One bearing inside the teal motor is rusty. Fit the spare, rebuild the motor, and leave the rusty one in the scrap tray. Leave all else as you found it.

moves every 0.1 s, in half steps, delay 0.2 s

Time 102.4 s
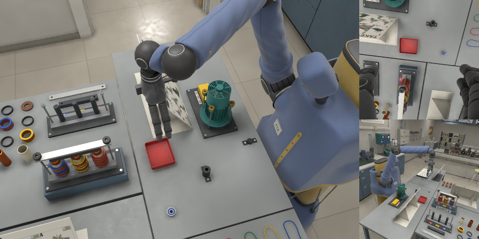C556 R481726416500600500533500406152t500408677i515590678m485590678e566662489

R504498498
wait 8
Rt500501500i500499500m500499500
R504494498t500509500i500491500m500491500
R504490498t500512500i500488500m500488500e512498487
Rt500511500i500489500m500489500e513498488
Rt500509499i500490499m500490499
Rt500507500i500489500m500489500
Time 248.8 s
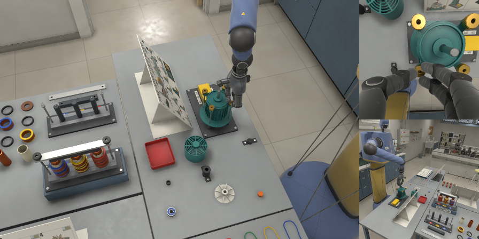C556 R558789475500600502464498593003t500485675i515512678m485510677e567650567

R501500497500400500500e502490504
R503502497500422500500
R503502497498460501500
hold
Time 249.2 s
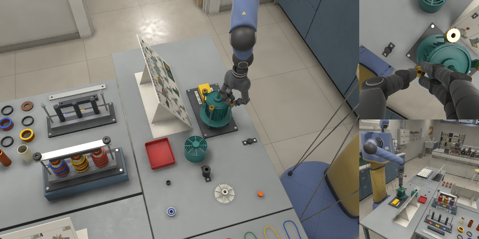C556 R558788475499600501412498547003t500485675i515511678m485510677e567648566

hold
hold
R503500497500502500500t500501500i500499500m500498500
R503500497500508500500t500501500i500499500m500500501e505522513
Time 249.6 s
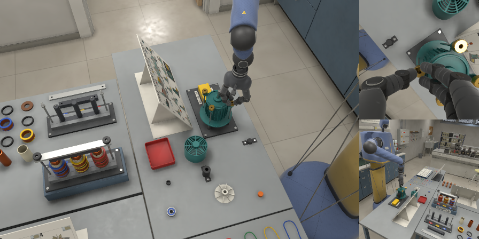C556 R558789475498600500408498538003t500485675i515511678m485510677e567648567

R503498497500520500500t500498500i500502500m500502500e509536516
R503496497500538500500t500497500i500503500m500503500
R503492497500564500500m500503499
R502490495500586500500i500503500
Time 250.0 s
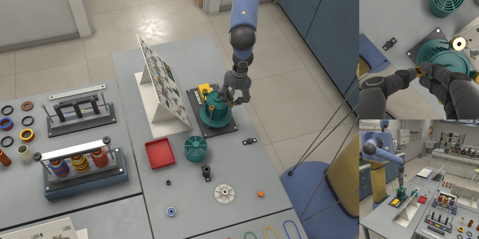C556 R558788475499600501414499551006t500484675i515512678m485512678e568652569

R503492497500596500500i500505500m500504500e502508506
R501494497500600500500t500500501i500504500m500504501
R501496497500598500500
R502500499500600500500t500499501
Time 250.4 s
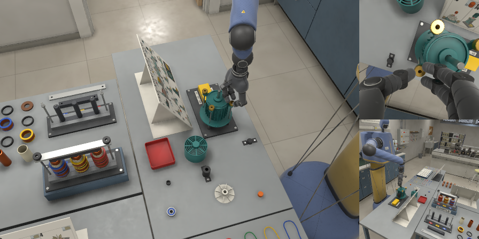C556 R557787474500600501463499593012t500482675i515517678m485516678e568653569

R500498500501598502500m500501500e504514505
R500498500503596501500m500501500
R501496497500596500500
R502496499500598500500e507508512
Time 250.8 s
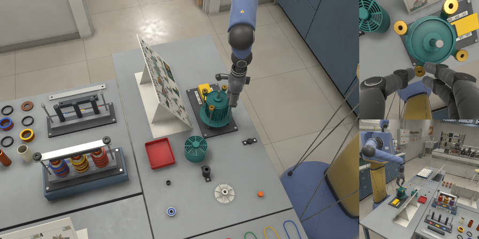C556 R557787475500600501533499594014t500481676i515518678m485517678e569656570

R503498501500596500500
R502496499501592502500e503498503
R504498498501594502500e502498504
R502496499500596500500
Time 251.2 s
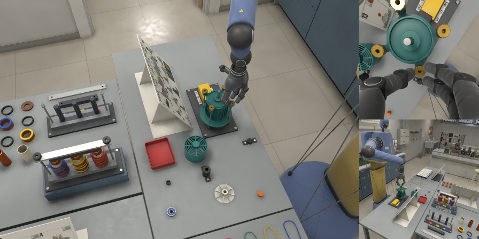C556 R557787475501600500586499552014t500481676i515518678m485518678e570657571

R502496499500598500500
R504502500500598500500
R504498498500598500500
R502496499500598500500
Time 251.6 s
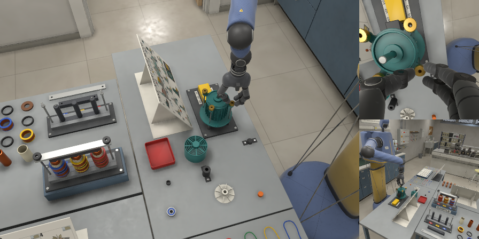C556 R557787475501600500599499484014t500481676i515518678m485518678e571659573

R504498498502598499500
R504498498503598501500
R504498498501596502500
R504496498500600500500e501492502
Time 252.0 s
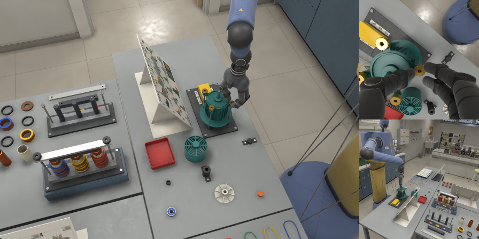C556 R557787475500600500565500424014t500481676i515518678m485518678e571663574

R504496498500598500500
R501496497500600500500e501498502
R504500498500598500500
R504496498500598500500
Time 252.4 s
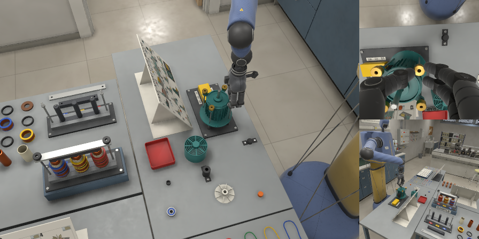C556 R557787475500600499498499400014t500481676i515518678m485518678e572662574

R504496498502600499500
R504500498502598499500e501506502
R501500497501598502500
R501498497501598502500
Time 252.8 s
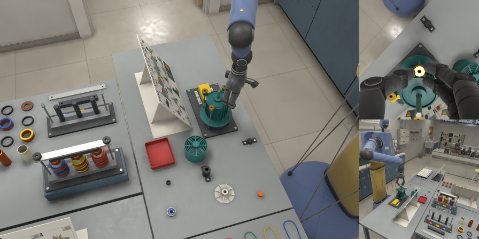C556 R557787475500600500433500426014t500481676i515518678m485518678e572665575

R504500498500598500500e505508507
R504500498500572500500
R502498499500536500500
hold
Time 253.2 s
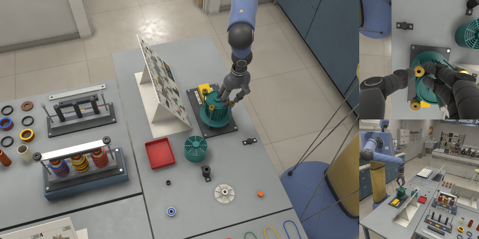C556 R557788475500600500402500482014t500481676i515518678m485518678e572666575

hold
Ri500499500m500499500
Rt500504500i500495500m500495500
hold
R504498498500496500500t500504500i500495500m500495500
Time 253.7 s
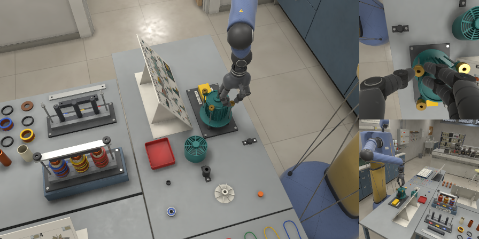C556 R557788475500600500401500486013t500481676i515517678m485517678e572666575

R504498498500492500500t500505500i500495500m500495500
R501498497500480500500i500495500m500495500
R501498497500464500500t500505500i500495500m500495500
R501498497500438500500t500505500i500496500m500496500
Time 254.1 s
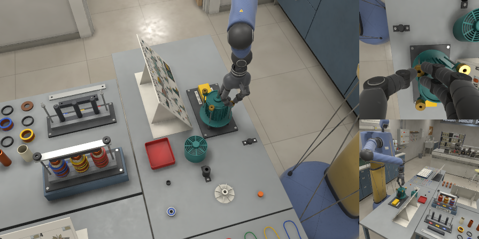C556 R557788475500600500402500478002t500486677i515511678m485511678e572666575

R502498499500414500500t500501499i500499499m500499499
R502500499500402500500t500505498i500495498m500496498e500492500
R502500499501400502500t500509496i500492496m500492496
R502500499501400502500t500511495i500489495m500491496e499490503
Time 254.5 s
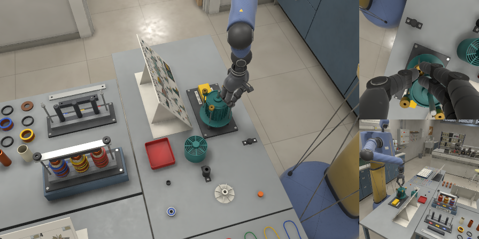C556 R557788475501600500429500430000t500489676i515510679m485508678e572665574

R502500499500400500500
R502500499500398500500e501492502
R502500499500400500500
R502500499500400500500
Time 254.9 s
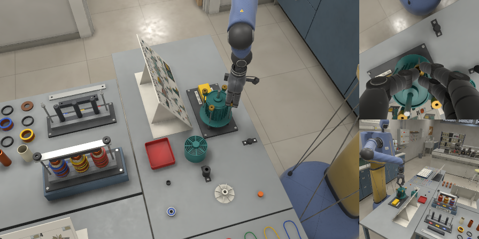C556 R557787475500600500493500400000t500489676i515510679m485509678e571663574

R502500499500400500500
R502500499500400500500
R502500499500400500500e497484499
R502500499500400500500
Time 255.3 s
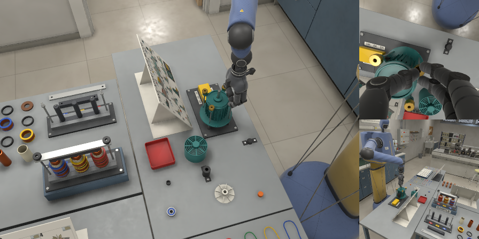C556 R557787475500600500561500420000t500489676i515510679m485509678e571662574

R502500499501398502500
R502500499501400502500e500492500
R502500499500400500500
R500500500500400500500e501488502
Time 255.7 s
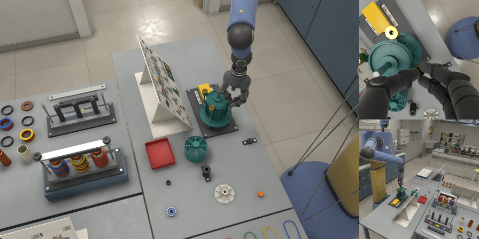C556 R557787475500600500598500480000t500489676i515510679m485509678e570659572

R500500500500400500500
R500500500500400500500
R500500500500398500500e502492504
R500500500498400501500
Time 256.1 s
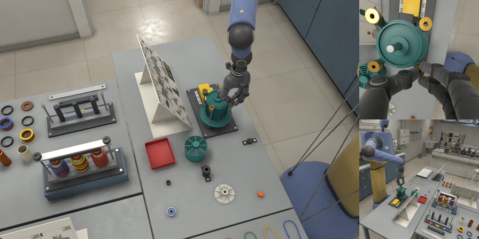C556 R557787475501600500587499550000t500490676i515510679m485509678e570657571

R500500500499400503500
R500500500501400502500e499490498
R500500500500400500500
R499500498500400500500e500486500
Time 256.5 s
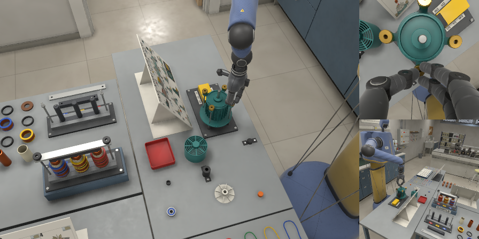C556 R558787475500600500532500595000t500489676i515510678m485509678e569654571

R499500498500400500500
R499500498501400502500
R501500497499400503500e500492496
R501500497498400501500
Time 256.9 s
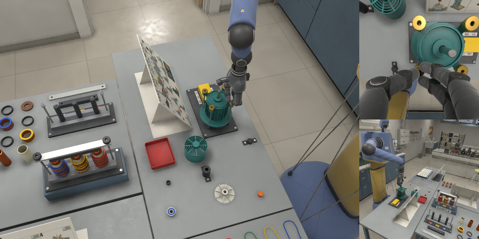C556 R557787475500600500461500592000t500489676i515510678m485508678e569652569

R501500497500400500500
R501500497500402500500e498492494
R501500497500432500500
hold
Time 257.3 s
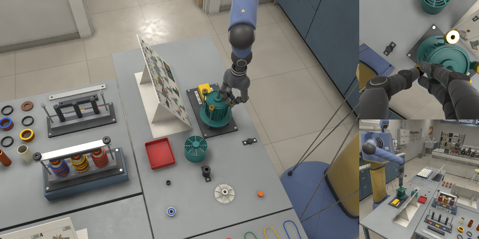C556 R557787475500600500410500544000t500489676i515510678m485508678e568649568

hold
hold
R501498497t500510495i500490495m500492496
R501498497501506502500t500504498i500496498m500497498
R501496497501520502500t500497500i500503499m500505500
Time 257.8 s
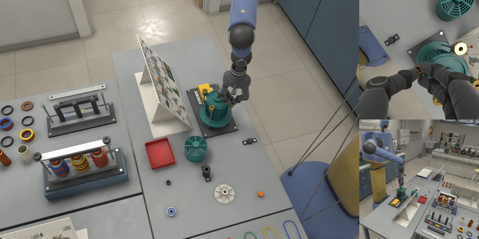C556 R557787475500600500405500532000t500489676i515510678m485508678e568649568

R503496497500538500500t500493501i500507500m500509500
R503496497500564500500t500492501i500508500m500509501e504508509
R504496498501586502500t500495501i500506501
R502496499501598502500i500502500m500502500
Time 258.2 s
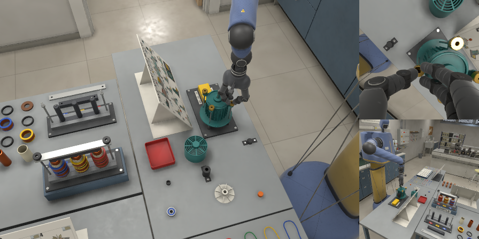C556 R557787475501600500417500556009t500483677i515515678m485515678e568650569

R504498498500602500500e506518510
R502496499500602500500
R501496497501598502500e504508509
R502498499501598502500
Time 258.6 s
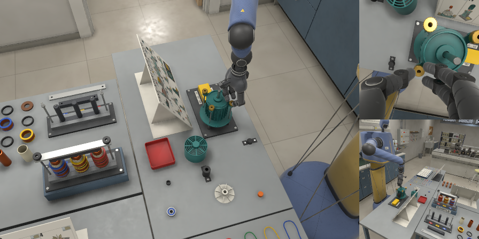C556 R557787475500600500475500597012t500482677i515517678m485517678e569652570

R503498497500598500500
R504500498500600500500e506514510
R504496498500602500500
R504496498502600499500
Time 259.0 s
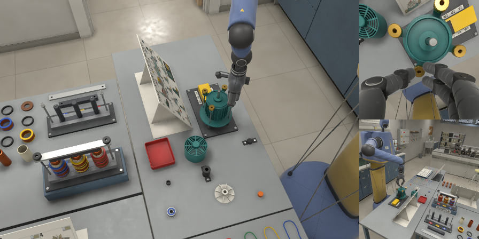C556 R557787475500600500545500590012t500482677i515517678m485517678e570654571

R503496497502598499500e503510507
R501498497503600501500
R502498499501600502500
R504498498500600500500e507512512
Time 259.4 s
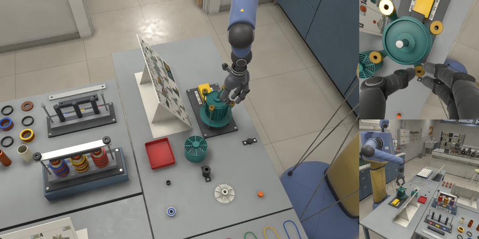C556 R557787475500600500593500537012t500482677i515517678m485517678e570656572

R504498498500598500500
R502498499500598500500
R502498499500600500500
R502496499502600499500
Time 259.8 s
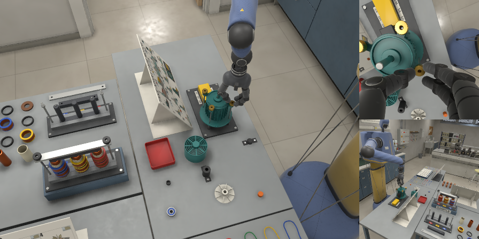C556 R557787475500600500594500466012t500482677i515517678m485517678e571659573

R503498497502600499500
R503498497501598502500
R504496498501598502500
R504496498500600500500e501494502
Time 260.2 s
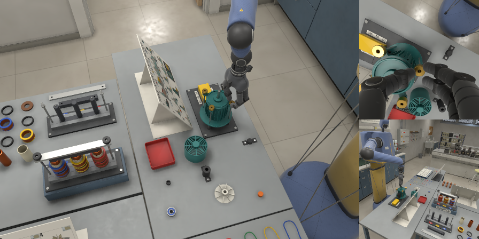C556 R557787475500600500548500412012t500482677i515517678m485517678e571663574

R504498498500600500500
R501496497500600500500
R504498498500600500500e505510507
R502498499500598500500
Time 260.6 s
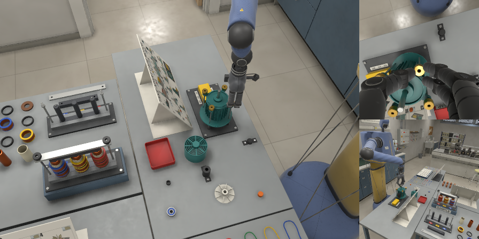C556 R557787475500600500478500403012t500482677i515517678m485517678e572663574

R502498499500598500500
R502498499500600500500
R504500498502600499500e502506504
R504500498502598499500
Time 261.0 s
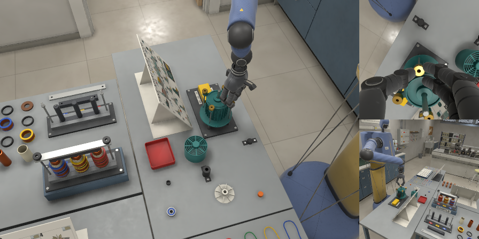C556 R557787475500600500419500441012t500482677i515517678m485517678e572666575

R503500497501566502500
R501498497501528502500
R502498499500506500500
hold
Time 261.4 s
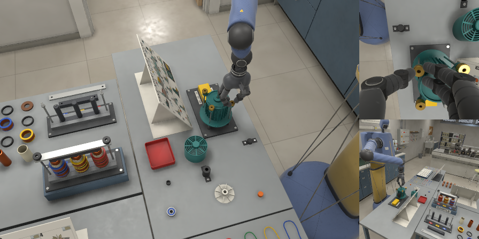C556 R557788475500600500401500486012t500482677i515517678m485517678e572666575

Rt500503499i500498500m500498500
Rt500506500i500495500m500496500
Rm500496500
R503496497500498500500t500499500i500495500m500495500
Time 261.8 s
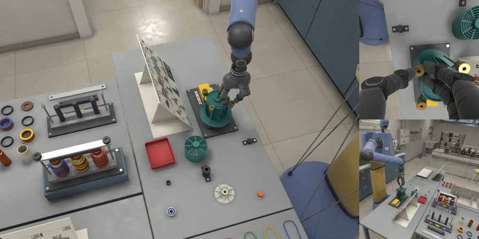C556 R557788475500600500401500486009t500483677i515515678m485515678e572666575

R501498497500494500500i500495500m500495500
R501498497500482500500i500495500m500495500
R504498498500468500500i500496500m500495500
R504498498501442502500t500504499i500499499m500499499
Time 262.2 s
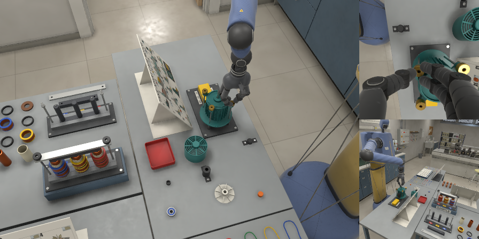C556 R557788475500600500402500481004t500483677i515509678m485510678e572666575

R504498498501416502500t500508498i500497498m500498498e502492504
R504498498500404500500t500511496i500494496m500496497
R502496499500402500500t500510496i500492496m500494497
R504498498500402500500m500495498e501492502
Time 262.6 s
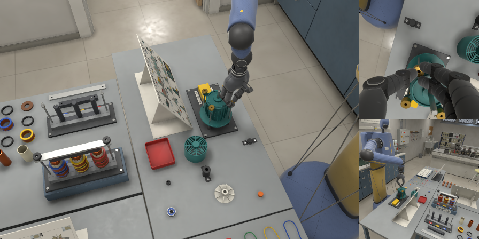C556 R557787475500600500426500433000t500488675i515510678m485508677e572665574

R504498498500400500500
R502498499500398500500
R502498499500400500500e500494500
R503498501500400500500
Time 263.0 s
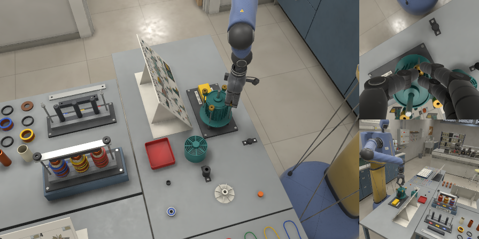C556 R557787475500600500489500401000t500488675i515510678m485508677e571664574

R502498499500400500500e501488502
R503498501500400500500
R502498499500398500500
R502498499500400500500e500492500
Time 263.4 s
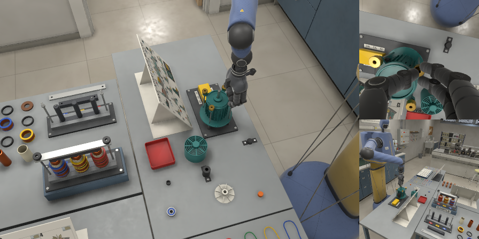C556 R557787475500600500558500418000t500488675i515510678m485508677e571661574

R502498499501402502500
R500498500501400502500
R500498500500402500500e500490500
R500498500500400500500
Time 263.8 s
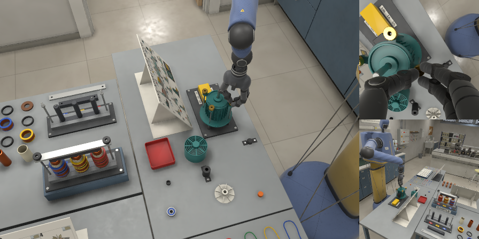C556 R557787475500600500597500476000t500489675i515511678m485508677e571660573

R500498500501402502500
R500498500501400502500e500488500
R500498500501398502500
R500498500500402500500
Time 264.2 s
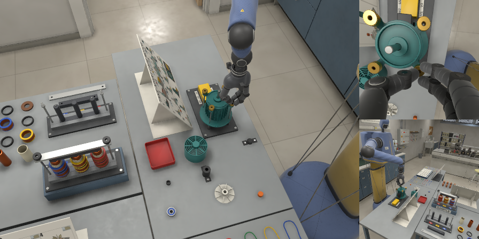C556 R558787475500600500588500547000t500489675i515511678m485508677e570657572

R500498500500400500500e501490502
R500498500501400502500
R499498498501402502500
R499498498500400500500e501492502
